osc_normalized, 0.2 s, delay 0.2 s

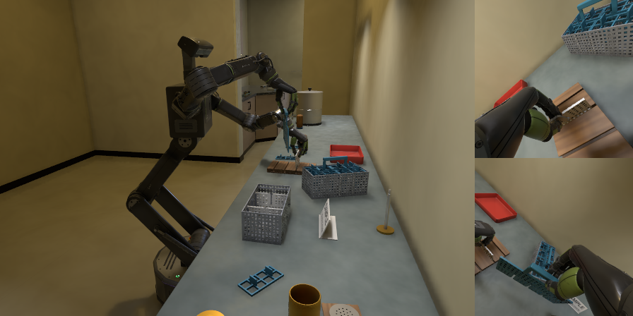R 469 -264 340, 3 1 -100, 100 1 3, 7, tips 15 32 125, 22 53 126, 4 54 125, -12 54 121, -27 51 109. L 555 -9 78, -2 1 -100, -97 25 2, 2, tips 15 -35 124, 23 -51 125, 7 -52 125, -10 -40 66, -22 -39 60. Base. Camera 355 -1566 530, -7 96 -29, 100 6 -3

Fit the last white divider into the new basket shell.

[0.000, 0.000, 0.000, 0.000, 0.000, 0.000, 1.00, 0.000, 0.000, 0.000, 0.000, 0.000, 0.000, 0.000, 0.000, 0.000, 0.000, 0.000, 0.000, 0.000, 0.000, 0.000, 0.001, -0.003, 0.047, 0.000, 0.000, 0.000, 1.00, 0.000, 0.000, 0.000, 0.000, 0.000, 0.000, 0.000, 0.000, 0.000, 0.000, 0.000, -0.015, 0.004, 0.000, -0.011, 0.000, 0.000, 0.000]
